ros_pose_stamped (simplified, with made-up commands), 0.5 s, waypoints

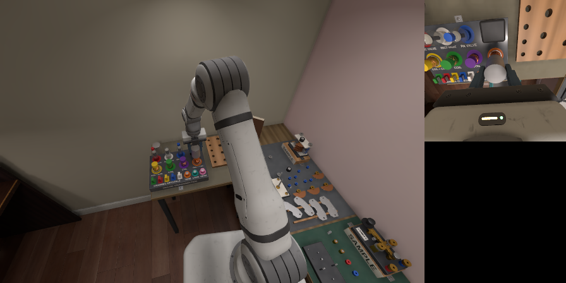R 581 165 863, 0 0 -100, 13 -99 0, 45. Base. Camera 3 141 1528, 68 -8 -73, -11 -99 0
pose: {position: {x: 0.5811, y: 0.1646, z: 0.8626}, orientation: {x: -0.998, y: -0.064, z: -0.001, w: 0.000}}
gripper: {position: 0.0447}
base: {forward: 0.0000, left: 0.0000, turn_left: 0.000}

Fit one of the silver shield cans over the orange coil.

pose: {position: {x: 0.5777, y: 0.1630, z: 0.8311}, orientation: {x: -0.998, y: -0.063, z: -0.025, w: 0.001}}
gripper: {position: 0.0331}
base: {forward: 0.0002, left: 0.0000, turn_left: 0.000}
